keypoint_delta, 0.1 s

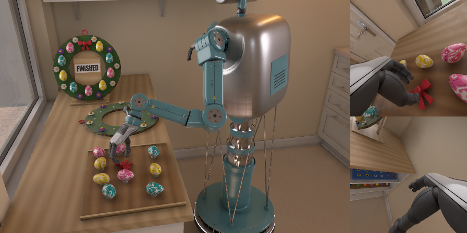R 125 518 1810, 0 100 0, -77 0 64, 96, tips 15 -12 123, 21 106 124, 4 106 125. L -212 660 983, 1 100 0, 63 0 78, 34, tips 15 -22 124, 24 -71 125, 6 -71 125. Base. Camera 719, 0 44 90, 100 1 0

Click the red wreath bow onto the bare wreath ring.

R500500500 L501520500494500494504500507t500496500i500505500m500505500
